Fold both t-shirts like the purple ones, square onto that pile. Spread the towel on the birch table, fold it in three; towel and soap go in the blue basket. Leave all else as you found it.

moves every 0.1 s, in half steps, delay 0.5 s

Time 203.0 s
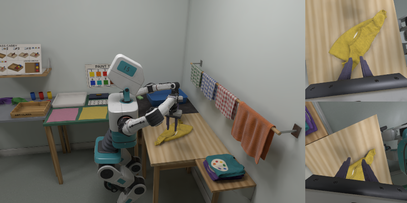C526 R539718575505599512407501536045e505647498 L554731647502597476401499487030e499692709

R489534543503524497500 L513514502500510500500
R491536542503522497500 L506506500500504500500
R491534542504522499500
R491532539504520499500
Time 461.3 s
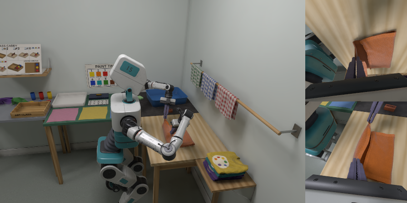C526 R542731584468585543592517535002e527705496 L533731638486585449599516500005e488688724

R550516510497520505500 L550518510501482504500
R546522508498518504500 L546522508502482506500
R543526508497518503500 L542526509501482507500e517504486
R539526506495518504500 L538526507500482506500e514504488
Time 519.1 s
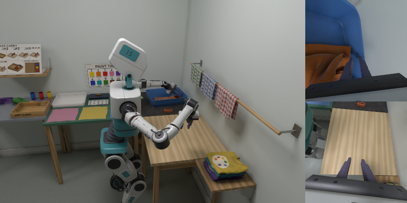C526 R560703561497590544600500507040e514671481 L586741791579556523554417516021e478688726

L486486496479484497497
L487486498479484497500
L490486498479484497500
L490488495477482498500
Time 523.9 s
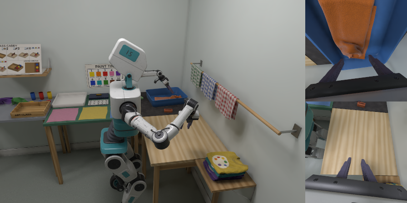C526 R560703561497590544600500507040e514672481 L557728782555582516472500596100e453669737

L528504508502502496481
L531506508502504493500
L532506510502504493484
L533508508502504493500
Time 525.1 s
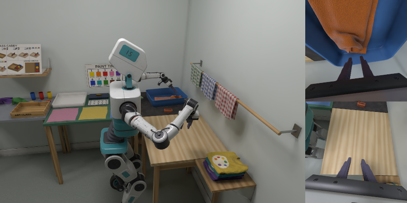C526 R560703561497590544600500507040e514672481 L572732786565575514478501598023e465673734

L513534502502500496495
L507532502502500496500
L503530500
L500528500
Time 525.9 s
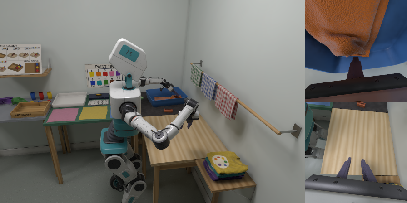C526 R560703561497590544600500507040e514672481 L579745787571568514480500598000e476683729

hold
hold
hold
L500502500
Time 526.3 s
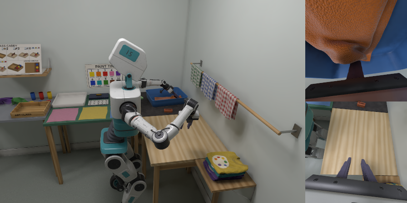C526 R560703561497590544600500507040e514672481 L579750787571568515480500598000e478686727

L500506500500500500511
hold
hold
hold
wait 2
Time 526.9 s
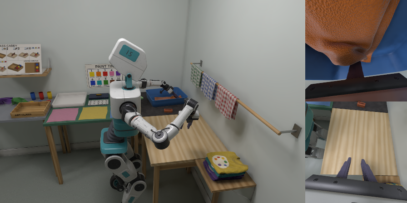C526 R560703561497590544600500507040e514672481 L579751787571568515480500598000e479687727

hold
hold
hold
hold
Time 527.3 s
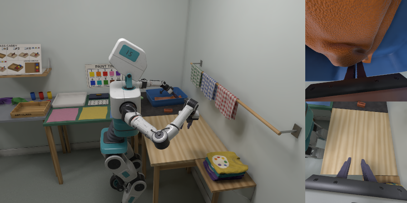C526 R560703561497590544600500507040e514672481 L579752787571568515480500598011e479687726

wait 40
L500500500500500500511
hold
L502500499500500500521
hold
L500500497500500500511
hold
L499500498500500500511
L500500497
L500500497500500500511
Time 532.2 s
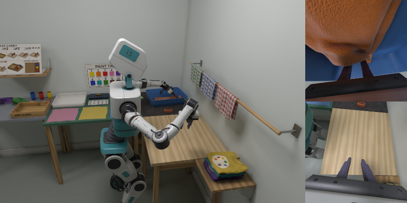C526 R560703561497590544600500507040e514672481 L580752787571568515480500598032e479687726

hold
L500500497500500500510
hold
L500502497500500500511
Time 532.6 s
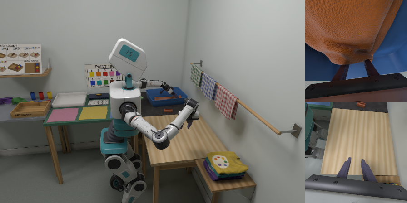C526 R560703561497590544600500507040e514672481 L580752786572568514480500598054e478687727

hold
L502500499500500500511
L500500497
L500500497500500500511
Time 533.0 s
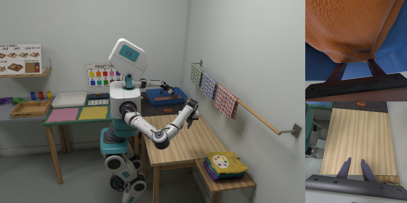C526 R560703561497590544600500507040e514672481 L580752786572568515480500598075e477687727

L500500497
L502500499500500500511
hold
L500500497
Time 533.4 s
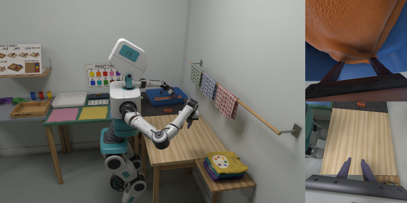C526 R560703561497590544600500507040e514672481 L580752785571568515480500598096e477687728

L500500497
L500500497
hold
hold
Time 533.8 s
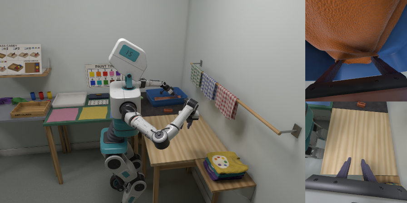C526 R560703561497590544600500507040e514672481 L580752785571568515480500598118e476686728

hold
hold
L502498499500502500490
L503494500500502500490
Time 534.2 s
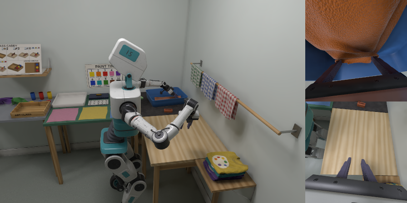C526 R560703561497590544600500507040e514672481 L580752784571568515480500598118e476686728

L507488502500500500490
L508480501
L506472500500500500490
L498468501500500500490
L494468500498500501490e483474511
L489472499500500503500
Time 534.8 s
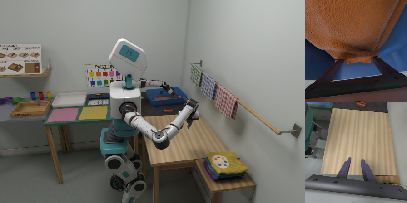C526 R560703561497590544600500507040e514672481 L580751784572568514481500598118e476686728

L483470496498500504500
L478470495500500506500
L472472495498500507500
L468476493498500507500
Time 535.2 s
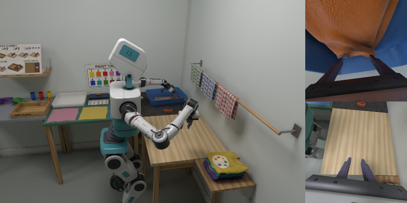C526 R560703561497590544600500507040e514672481 L581745784572568514480500598108e476683729

L465480493498502510500
L462484493496502511500
L461486491496502511500
L459490492498502510503
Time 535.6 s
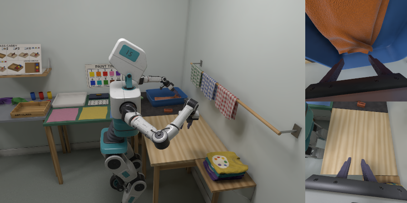C526 R560703561497590544600500507040e514672481 L578739784569571514480500598098e470678732

L465492493499502508500
L471498493498502507500
L483500496
hold
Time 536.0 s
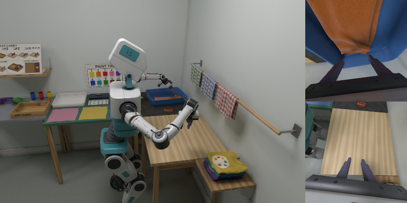C526 R560703561497590544600500507040e514672481 L570734782565575513481500598098e463674735

hold
hold
hold
hold
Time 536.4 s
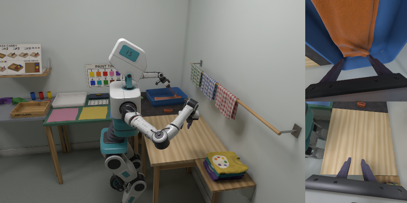C526 R560703561497590544600500507040e514672481 L562733781560580511482500598101e457671736

L492504499501500502492
L482510500500500503481
L476516502
L476520502498498501468
L476522502
L479524503500498503469
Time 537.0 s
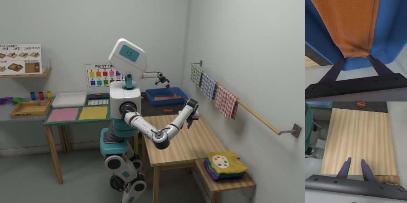C526 R560703561497590544600500507040e514672481 L562733781559580511482500598101e457671737

L483526504
L487526503500500503490
L491528505
L497528505500498500494
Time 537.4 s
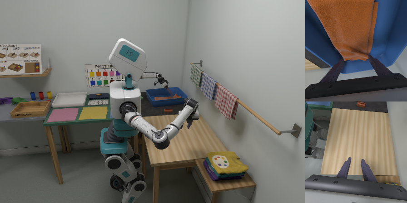C526 R560703561497590544600500507040e514672481 L557736781558581511481500598086e453672737

L501528507
L501526507502498499495
L504522507500498497500
L505518506
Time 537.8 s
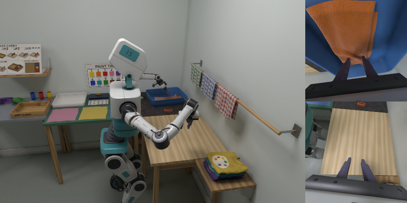C526 R560703561497590544600500507040e514672481 L553741782557582511481500598045e451672737

L512510505500498497500
L517504504502496496500
L520500504502496496500e514498498
L522500505502498493500e517496499
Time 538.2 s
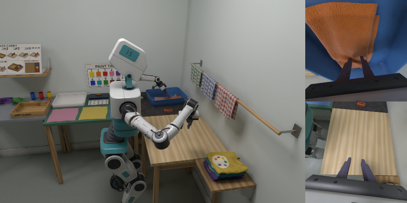C526 R560703561497590544600500507040e514672481 L553747783557581512479500598034e452674737

L524498506502496493500e517502499
L522500507502496493500
L525500505502496493500
L525500508502496493500
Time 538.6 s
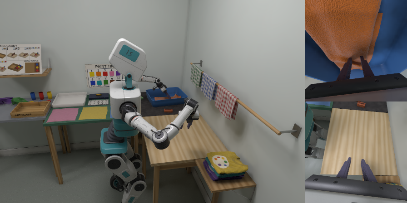C526 R560703561497590544600500507040e514672481 L555750785558580513477500597034e455676737

L525500508502496493500
L524500506502496493500
L524500506503496492500
L524500506503494492500
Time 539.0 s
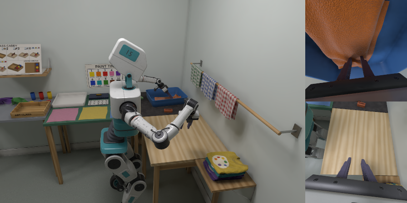C526 R560703561497590544600500507040e514671481 L560750786562577516475500597034e458676736

L524500506502494493500
L524500506502494493500
L522500507503494495500
L521500506503494495500
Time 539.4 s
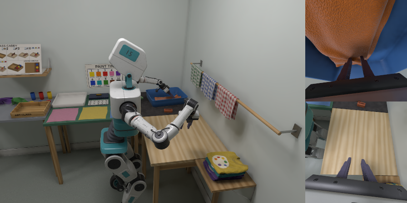C526 R560703561497590544600500507040e514671481 L566750787565573519472500596034e462678735

L521500506502494493500
L519500507502494493500
L520500504503494495500
L520500504503494495500
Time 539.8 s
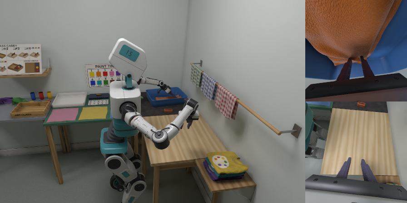C526 R560703561497590544600500507040e514671481 L571750788568569523468500595034e465680734

L518500506503496495500
L515500505503496495500
L514500504502494493500
L514500504500494494500
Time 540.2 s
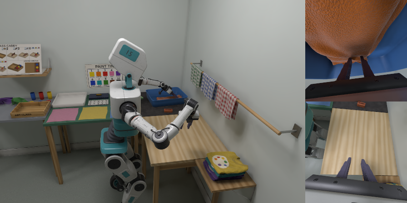C526 R560703561497590544600500507040e514671481 L575750790570566527464500593034e468681732

L514500504502496496500
L511498504502496496500
L505490503502498499500
L501478502
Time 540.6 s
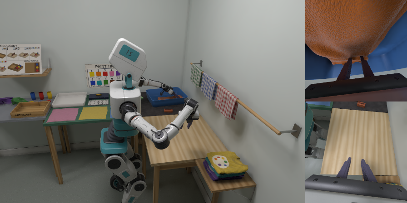C526 R560703561497590544600500507040e514671481 L579750791572562531461500592034e471683731

L498472501500502503500
L496470498498504504511
L493468495497508505500
L488468492497510508523
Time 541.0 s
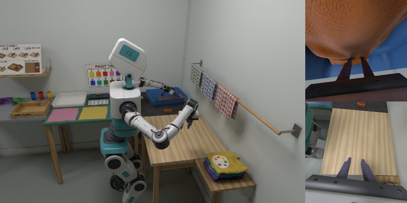C526 R560703561497590544600500507040e514671481 L582750791573559534458500591034e473684730

L482468489497510508500
L477470485497512508516
L473474484496512511500
L472478482496512511510
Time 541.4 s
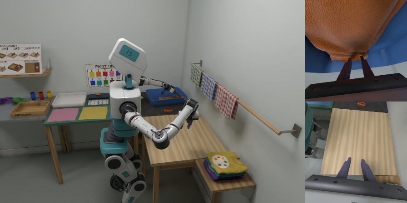C526 R560703561497590544600500507040e514671481 L582744791573560533459500591034e472680731

L472484482496512511500
L471488485496510511508
L470492483495508512500
L469492485496508511508
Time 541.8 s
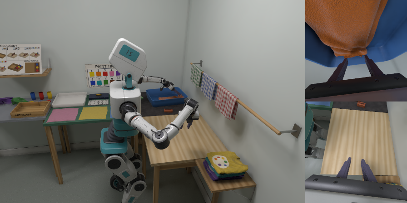C526 R560703561497590544600500507040e514671481 L578737789571566526466500594069e468676733

L469494485496508511500e480484504
L470498486498506510505
L474500488498506510500
L478500490498506507500
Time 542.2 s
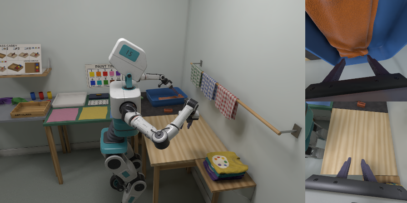C526 R560703561497590544600500507040e514671481 L572733786567572518474500597087e463673735

L486500493498502504500
hold
hold
hold
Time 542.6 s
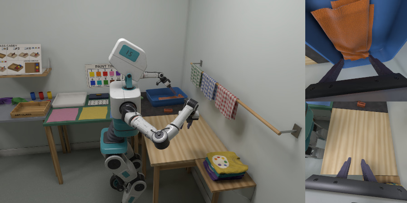C526 R560703561497590544600500507040e514672481 L565732782562577513480500598100e458670736

hold
L496500498503506503500
L490500495504512505500
L489500493505516506500
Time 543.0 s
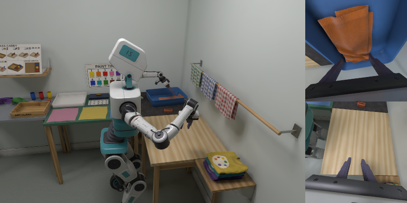C526 R560703561497590544600500507040e514672481 L562732781559580511482500598100e456670737

L486502493506518508497
L486502493508518509500
L484502493508518509500
L484502493508520509500
L484504493508522509496
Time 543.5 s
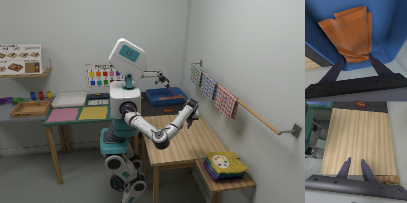C526 R560703561497590544600500507040e514672481 L561732780558581510486498599100e456670737

L482504491508524512500
L481504493509524513500
L479504494509526511500
L478506493509526511497
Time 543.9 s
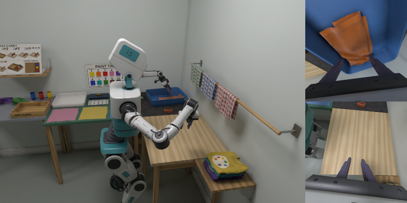C526 R560703561497590544600500507040e514672481 L557732779554584507500492600099e456669737

L476508494510526512500
L479506494512526514500
L478506495512528514500
L478508495509528513497
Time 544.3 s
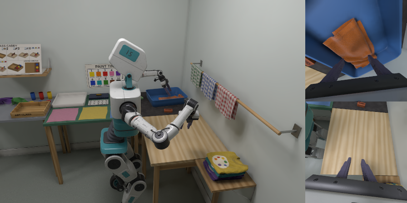C526 R560703561497590544600500507040e514672481 L553733777548588503519486597095e457669737

L476508497508528512500
L475506495508530509500
L475508495508530509500
L473508496508530509497
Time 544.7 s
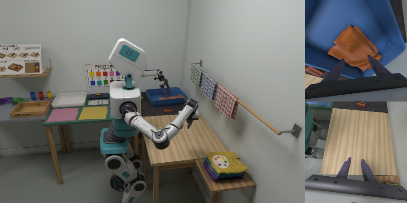C526 R560703561497590544600500507040e514672481 L549734776540592501539481590092e457669737

L473510496508530509500
L475510498508530509500e494494502
L475512498508528509500e496494501
L477512498508528509497
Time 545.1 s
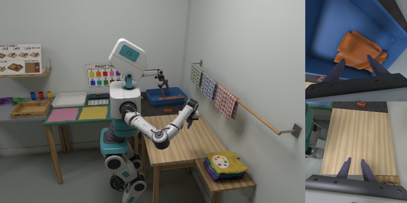C526 R560703561497590544600500507040e514672481 L543736775532595500560480577089e457669737

L477514498508528509500
L480514498506526508500
L483516499505524509500
L487518500505524509500
